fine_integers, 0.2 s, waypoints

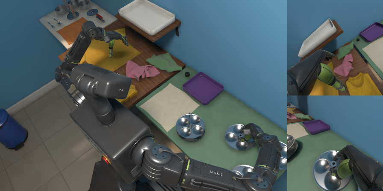R 501 -283 30, -22 45 -86, 90 43 0, 16, tips 15 25 124, 15 69 125, 7 43 73, -10 41 64, -21 38 58. L 377 430 318, 0 0 -100, -100 0 0, 96, tips 15 12 123, 21 -106 124, 4 -106 125, -13 -107 122, -28 -104 102. Base. Camera -121 -529 1182, 33 55 -77, 72 -67 -18
50106,-28321,3023,-14210,-22609,-3866,1606,1481,2488,12408,1530,6894,12550,654,4293,7290,-979,4074,6387,-2090,3845,5763,37668,42953,31806,22198,-22199,-4,9600,1508,1200,12308,2112,-10567,12423,397,-10620,12530,-1256,-10691,12154,-2808,-10440,10220,0,0,0

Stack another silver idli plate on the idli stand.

50073,-28226,3020,-14221,-22609,-3865,1639,1494,2519,12409,1525,6878,12545,572,4342,7352,-978,4061,6550,-2058,3859,5803,37684,42951,31799,22194,-22196,8,9600,1507,1196,12310,2112,-10563,12425,397,-10616,12531,-1257,-10692,12153,-2809,-10439,10221,-2,10,2
